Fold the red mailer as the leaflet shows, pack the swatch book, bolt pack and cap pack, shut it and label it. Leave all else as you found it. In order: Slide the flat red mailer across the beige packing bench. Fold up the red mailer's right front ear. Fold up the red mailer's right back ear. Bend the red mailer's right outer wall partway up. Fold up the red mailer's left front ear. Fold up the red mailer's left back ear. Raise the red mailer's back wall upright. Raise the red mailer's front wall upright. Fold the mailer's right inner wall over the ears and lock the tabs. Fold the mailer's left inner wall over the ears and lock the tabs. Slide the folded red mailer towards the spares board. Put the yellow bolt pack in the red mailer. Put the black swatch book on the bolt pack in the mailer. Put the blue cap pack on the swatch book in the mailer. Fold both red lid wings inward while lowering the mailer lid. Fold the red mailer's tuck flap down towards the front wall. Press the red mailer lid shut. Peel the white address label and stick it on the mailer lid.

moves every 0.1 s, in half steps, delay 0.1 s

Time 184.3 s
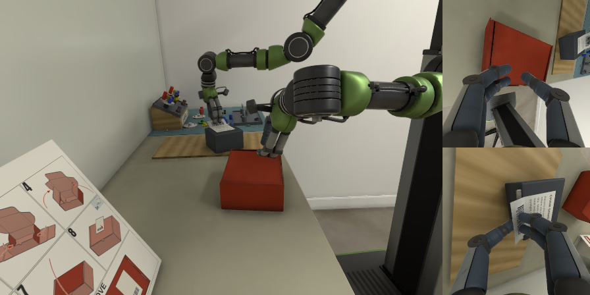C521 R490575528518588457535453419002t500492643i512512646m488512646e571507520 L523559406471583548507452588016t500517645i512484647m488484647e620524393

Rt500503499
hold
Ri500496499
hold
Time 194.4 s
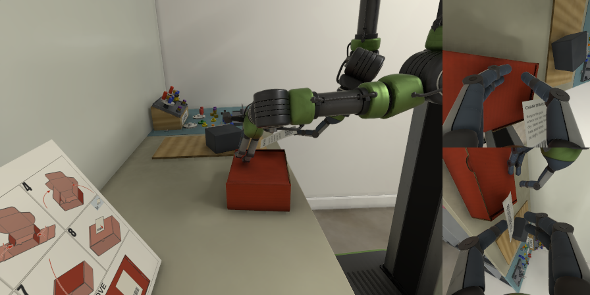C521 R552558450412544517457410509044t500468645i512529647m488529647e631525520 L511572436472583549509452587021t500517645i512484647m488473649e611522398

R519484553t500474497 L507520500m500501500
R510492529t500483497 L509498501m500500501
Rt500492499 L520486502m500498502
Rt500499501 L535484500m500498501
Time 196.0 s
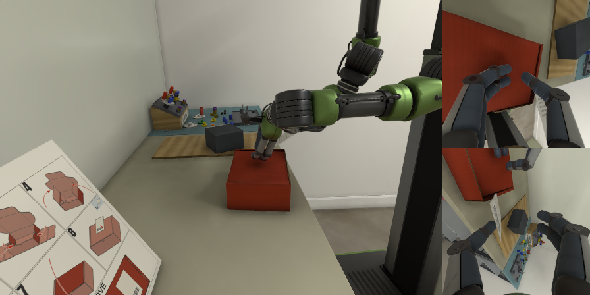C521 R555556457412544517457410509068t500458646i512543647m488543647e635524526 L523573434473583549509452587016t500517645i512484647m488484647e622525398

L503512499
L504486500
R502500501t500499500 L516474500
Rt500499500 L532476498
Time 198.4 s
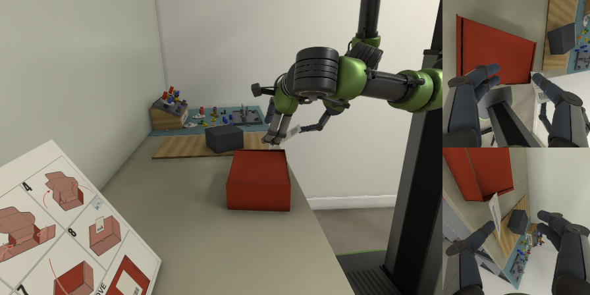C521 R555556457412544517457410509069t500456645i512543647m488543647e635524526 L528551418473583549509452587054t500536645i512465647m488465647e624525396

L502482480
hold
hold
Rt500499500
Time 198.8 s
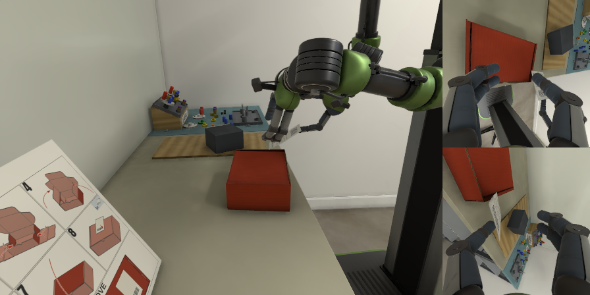C521 R555556457412544517457410509069t500456645i512543647m488543647e635524526 L528549416473583549509452587054t500536645i512465647m488465647e623525396

hold
L502498501
hold
hold
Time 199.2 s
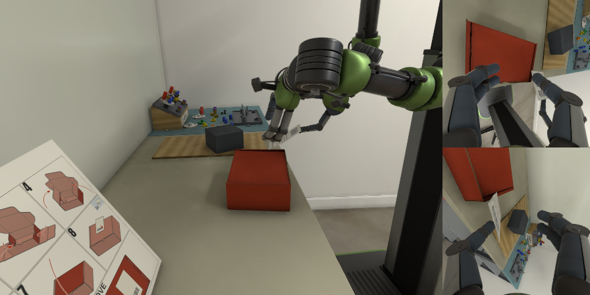C521 R555556457412544517457410509070t500456645i512543647m488543647e635524526 L528549416473583549509452587054t500536645i512465647m488465647e623525396

L502498501
L501496503
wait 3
R503502499i500496500m500496500 Lt500496500i500505500m500505500
R504504500i500495500m500495500 Lt500495500
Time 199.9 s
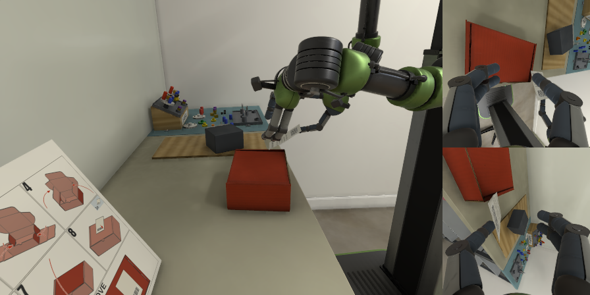C521 R555556457412544517457410509070t500456645i512543647m488543647e635524526 L527549416473583549509452587054t500536645i512465647m488465647e623525396

R505506499 Lt500495500i500505500m500505500
R505506499i500495500m500495500 Lt500495500i500506500m500506500
R505506499i500495500m500495500 Lt500495500i500506500m500506500
R504506500i500495500m500495500 Lt500495500i500506500m500506500
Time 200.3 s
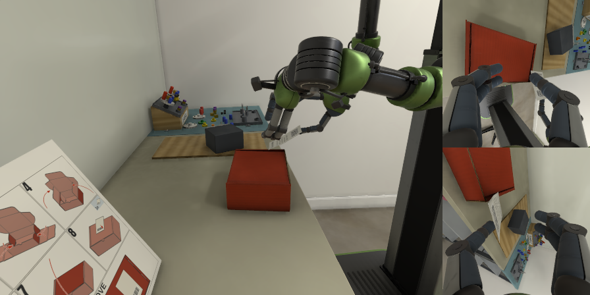C521 R555557457412544517457410509064t500456645i512537647m488537647e634524526 L527549416473583549509452587042t500530645i512471647m488471647e623525396

R504508500i500495500m500495500 Lt500495500i500506500m500506500
R504508500i500495500m500495500 Lt500495500i500506500m500506500
R505508499i500495500m500495500 Lt500495500i500506500m500506500
R505506499i500494500m500495500 Lt500495500i500506500m500506500
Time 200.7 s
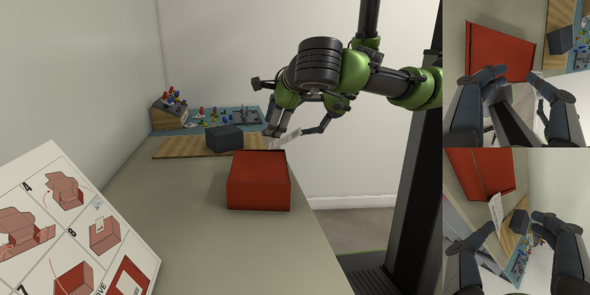C521 R556558457412544517457410509059t500456645i512532647m488532647e634524526 L527549416473583549509452587029t500524645i512478647m488478647e623525396

R505506499i500494500m500495500 Lt500495500i500506500m500506500
R505506499i500494500m500494500 Lt500495500i500506500m500506500
R504506500i500494500m500494500 Lt500495500i500506500m500506500
R504506500i500494500m500494500 Lt500495500i500506499m500506499
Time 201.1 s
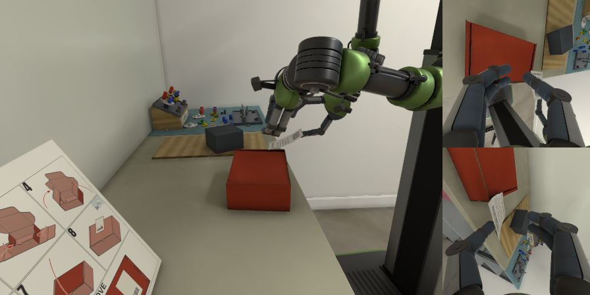C521 R556560457412544517457410509052t500456645i512525647m488525647e634524527 L527549416473583549509452587016t500518645i512485647m488485647e623525396

R504506500i500494500m500494500 Lt500495500i500506499m500506499
R507508500i500494500m500494500 Lt500495500i500506500m500506500
R507508500i500494500m500494500 Lt500495500i500505500
R504508500i500494500m500494500 Lt500495500i500505500m500505500
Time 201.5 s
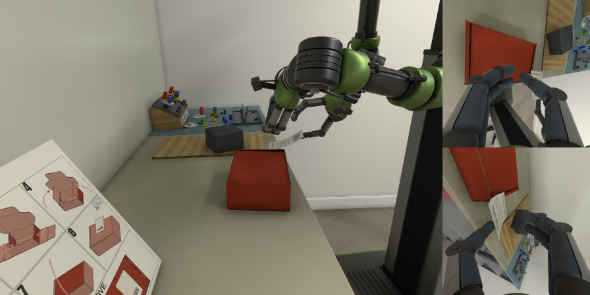C521 R557561456412544517457410509046t500456645i512518647m488519647e634524527 L527549416473583549509452587003t500512645i512492647m488492647e623525396

R504506500i500494500m500494500 Lt500495500
R504506500i500494500m500494500 Lt500495500
R505506499i500494500m500494500 Lt500497499i500503499m500503499
R505506499i500494500m500494500 Lt500494497i500506498m500506498
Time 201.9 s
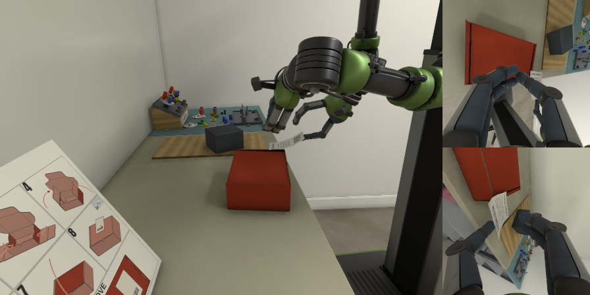C521 R557562456412544518457410509039t500456645i512511647m488512647e634524527 L527549416473583549509452587000t500507646i512495647m488495647e623525396

R505506499i500494499m500494499
R505506499t500502500i500498499m500499499 Lt500498499i500503499m500503499
R504506500t500505500i500498498m500498498 Li500501499m500501499
Rt500508499i500497498m500497498
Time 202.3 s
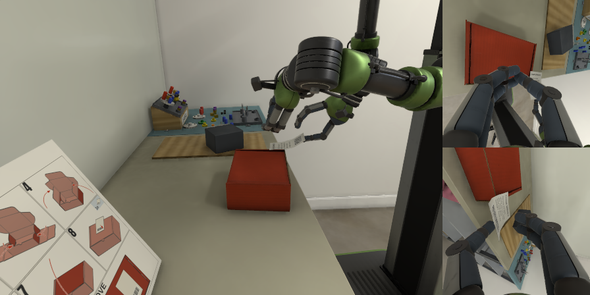C521 R558563456412544517457410509033t500456645i512506646m488506646e634524527 L527549416473583549509452587000t500506645i512497646m488497646e623525396

hold
R502502501t500506499i500496499m500496499
Rt500504500i500496500m500496500
Rt500504500i500496500m500496500
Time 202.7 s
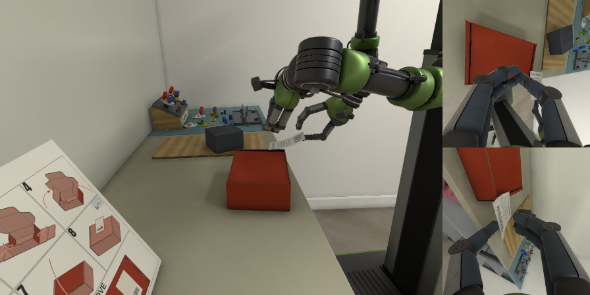C521 R558564456412544517457410509023t500464644i512503645m488504645e634524527 L527549416473583549509452587000t500506645i512497646m488497646e623525396

Rt500503500i500496500m500496500
Rt500504500i500496500m500496500
Ri500496500m500496500
Rt500504500m500496500
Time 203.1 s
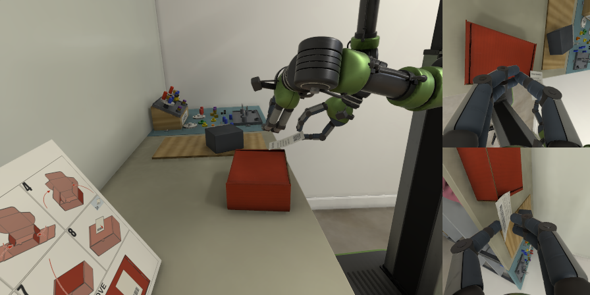C521 R558564456412544517457410509014t500468645i512499645m488499645e634524527 L527549416473583549509452587000t500506645i512497646m488497646e623525396

Ri500498499
Rt500503499
Rt500503499
Rt500502500
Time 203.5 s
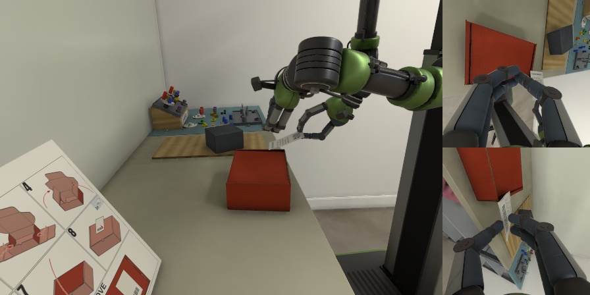C521 R558564456412544517457410509007t500472644i512495644m488496645e634524527 L527549416473583549509452587000t500506645i512497646m488497646e623525396

hold
Rt500501500
Rt500501500
hold
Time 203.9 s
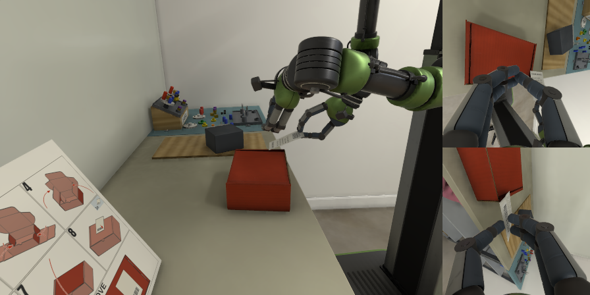C521 R558564456412544517457410509005t500474644i512495644m488495645e634524527 L527549416473583549509452587000t500506645i512497646m488497646e623525396

hold
hold
hold
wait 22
R500490493i500501501m500501500 L491510507495508504500
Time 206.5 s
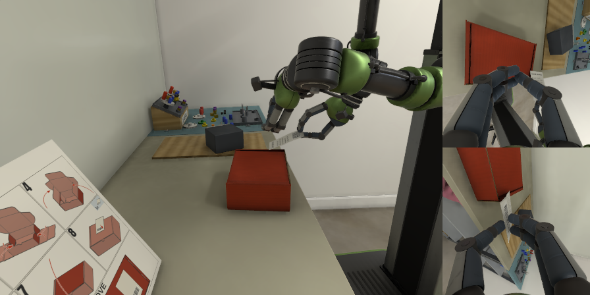C521 R558564456412544517457410509004t500474644i512495644m488495645e634524527 L527549416473583549509452587000t500506645i512497646m488497646e623525396

R493482484i500510502m500510501 L480522514489518507500
R482478468t500501501i500522503m500522502 L466532522482526510500
R468482456i500521501m500525501 L461536523479530511500
R461486444t500501501i500520501m500520501 L458538524479532511500
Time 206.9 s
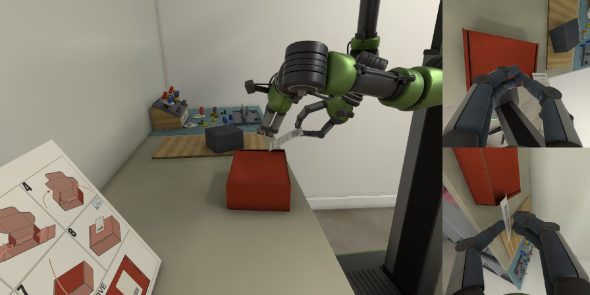C521 R556562453412544517457410509016t500475645i512508646m488508646e633525525 L524553418474585546519458589000t500506645i512497646m488497646e619524395

R459488441t500500501 L460540525479532511500
R458492442 L461540526479532511500
R456496444 L462538524479532511500
R455502446m500501500 L467532520482528510500
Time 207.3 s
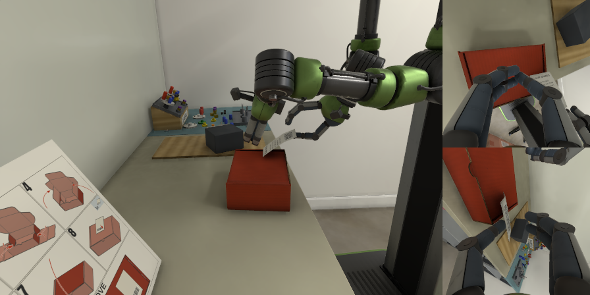C521 R548560442412544518457410509031t500475646i512523647m488523646e627526511 L516561423477589539540472587000t500506645i512497646m488497646e607521396

R452506448i500501500 L475524515486522508500
R451512450 L487514511
R451518453 L494506506
R460526462
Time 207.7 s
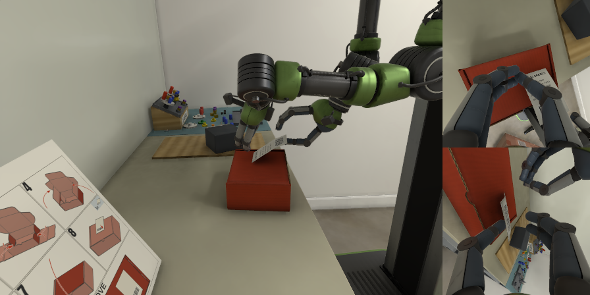C521 R540562434412544518457410509032t500475646i512524647m488524647e623526503 L512564425478590536550478584000t500506645i512497646m488497646e602520396

R470534475
R482532487
R491526495t500501500
hold
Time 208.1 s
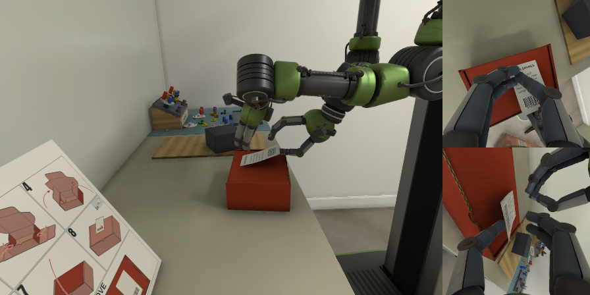C521 R535567430412544518457410509032t500475646i512524647m488524647e620525497 L512564425478590536550479584000t500506645i512497646m488497646e602519397

hold
hold
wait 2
Rt500499500
R502500504
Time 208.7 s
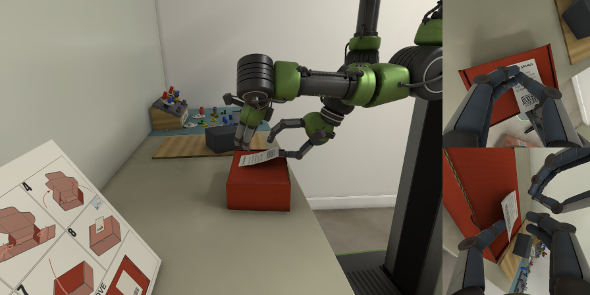C521 R535568430412544517457410509031t500476646i512524647m488524647e619525497 L512564425478590536550479584000t500506645i512497646m488497646e602519397

hold
hold
Rt500500499
hold
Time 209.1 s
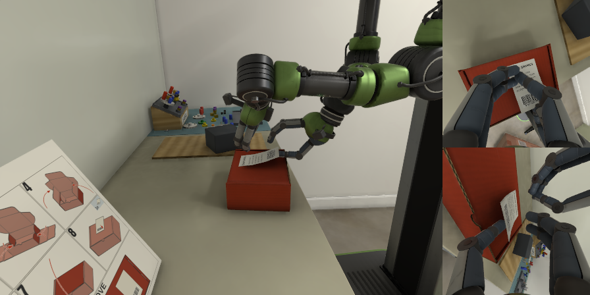C521 R535568430412544517457410509032t500475646i512524647m488524647e619525497 L512564425478590536550479584000t500506645i512497646m488497646e602519397

hold
hold
L504508514
L504516525
